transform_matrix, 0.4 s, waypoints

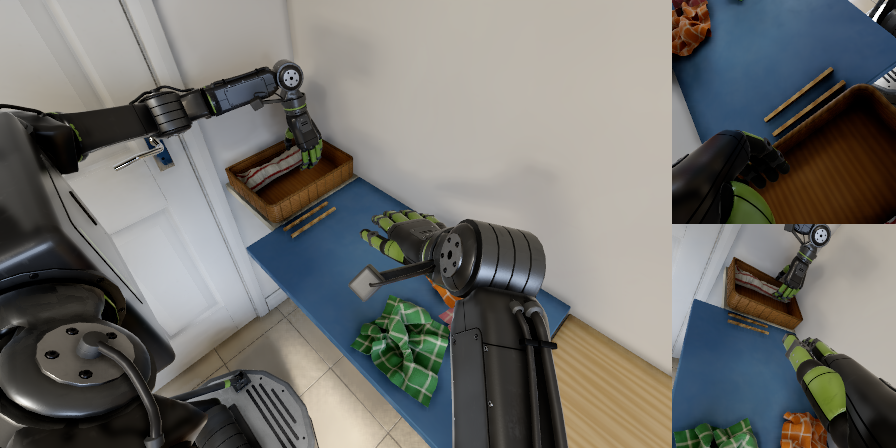R 399 -243 255, 4 8 -100, 49 87 9, 29, tips 56 104 74, 27 143 96, 4 153 102, -18 145 97, -40 122 85. L 577 283 127, -1 45 -90, -1 90 45, 59, tips 15 -10 124, 21 -83 125, 4 -84 125, -12 -83 122, -28 -86 109. Base. Camera 150 -405 669, 44 54 -72, 75 -66 -4
right matrix: -0.870 0.492 0.045 0.399 0.494 0.866 0.081 -0.243 0.001 0.093 -0.996 0.255; gripper: 0.029; thumb: 0.056 0.104 0.074; index: 0.027 0.143 0.096; middle: 0.004 0.153 0.102; ring: -0.018 0.145 0.097; little: -0.040 0.122 0.085
left matrix: -1.000 -0.013 -0.010 0.577 -0.016 0.895 0.445 0.283 0.003 0.445 -0.895 0.127; gripper: 0.059; thumb: 0.015 -0.010 0.124; index: 0.021 -0.083 0.125; middle: 0.004 -0.084 0.125; ring: -0.012 -0.083 0.122; little: -0.028 -0.086 0.109
base: 0.000 0.000 0.000

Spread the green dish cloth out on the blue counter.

right matrix: -0.870 0.492 0.045 0.399 0.494 0.866 0.082 -0.244 0.001 0.093 -0.996 0.255; index: 0.027 0.144 0.096; middle: 0.004 0.153 0.101; little: -0.040 0.123 0.085
left matrix: -0.993 -0.114 -0.034 0.563 -0.119 0.951 0.285 0.129 0.000 0.287 -0.958 0.160; thumb: 0.014 -0.009 0.124; ring: -0.012 -0.084 0.122
